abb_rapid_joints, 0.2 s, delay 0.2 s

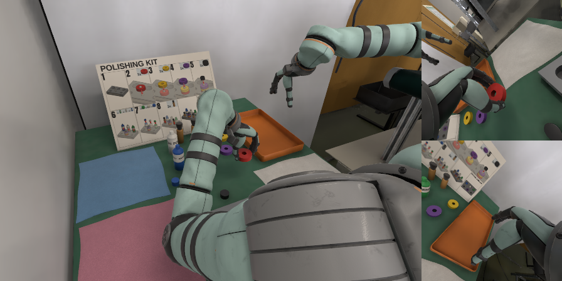R joints 96 45 -77 96 -146 90 -130, 577 -62 210, 0 0 -100, 100 0 0, 81, tips 13 -10 103, 18 89 104, 3 90 105. L joints 39 20 -12 104 96 -118 6, 478 93 100, 1 -1 -100, -26 97 -1, 38, tips 13 -14 104, 18 -65 105, 3 -65 105. Torso joints 240. Base. Camera -11 349 532, 78 -25 -58, -30 -95 0
T_ROB_R: MoveAbsJ [95.9,45.1,-77.2,96.1,-146.5,89.9,-129.9], vmax, fine, tool0;
T_ROB_R: g_MoveTo 80.6;
T_ROB_R: Set_thumb [12.6,-10.3,103.3];
T_ROB_R: Set_index [17.8,89.0,104.3];
T_ROB_R: Set_middle [3.4,89.6,105.3];
T_ROB_L: MoveAbsJ [39.1,19.7,-12.0,103.5,95.8,-118.3,6.4], vmax, fine, tool0;
T_ROB_L: g_MoveTo 38.1;
T_ROB_L: Set_thumb [12.7,-14.2,104.3];
T_ROB_L: Set_index [17.7,-64.5,105.3];
T_ROB_L: Set_middle [3.0,-65.2,104.9];
Set_torso [240.2];
Set_base [0.0,0.0,0.0];

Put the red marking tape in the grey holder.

T_ROB_R: MoveAbsJ [95.8,45.1,-77.2,96.1,-146.5,89.8,-129.9], vmax, fine, tool0;
T_ROB_L: MoveAbsJ [37.2,29.2,-12.8,112.9,117.7,-125.8,6.5], vmax, fine, tool0;
T_ROB_L: g_MoveTo 23.7;
T_ROB_L: Set_thumb [13.9,-32.7,100.3];
T_ROB_L: Set_index [17.1,-51.9,103.1];
T_ROB_L: Set_middle [3.4,-57.7,103.1];
